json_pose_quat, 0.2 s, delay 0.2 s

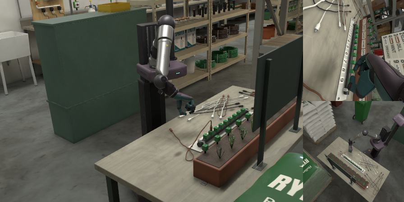R 607 -102 123, 49 -1 -87, 2 100 0, 6, tips 18 32 106, 18 62 108, 6 43 74, -10 41 66, -21 39 60. Base. Camera 1933 -892 845, -85 37 -38, 42 91 -6
{"arm": {"position": [0.607, -0.102, 0.123], "rotation": [0.251, 0.010, 0.968, -0.003], "gripper": 0.006, "thumb": [0.018, 0.032, 0.106], "index": [0.018, 0.062, 0.108], "middle": [0.006, 0.043, 0.074], "ring": [-0.010, 0.041, 0.066], "little": [-0.021, 0.039, 0.060]}, "base": [0.000, 0.000, 0.000]}

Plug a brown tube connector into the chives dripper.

{"arm": {"position": [0.586, -0.126, 0.120], "rotation": [0.073, 0.035, 0.997, -0.005], "ring": [-0.010, 0.041, 0.065]}}
